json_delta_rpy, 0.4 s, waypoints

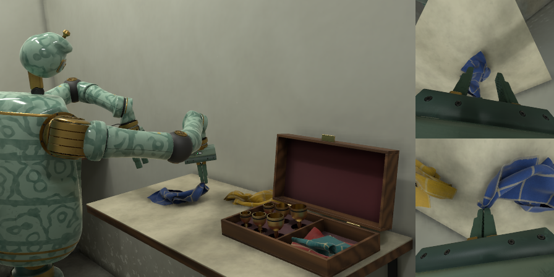R 610 -77 64, 7 -2 -100, -80 59 -7, 1. L 455 81 137, 16 -16 -97, 79 61 3, 46. Base. Camera -373 -1504 586, 57 80 -21, 80 -59 -8

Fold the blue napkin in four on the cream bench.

{"right": {"grip": 0.00}, "left": {"position": {"x": 8.9, "y": -20.3, "z": -17.8}, "rotation": {"roll": -1.7, "pitch": -0.8, "yaw": 14.0}, "grip": 0.39}, "base": {"forward": 0.0, "left": -0.1, "turn_left": 0.0}}
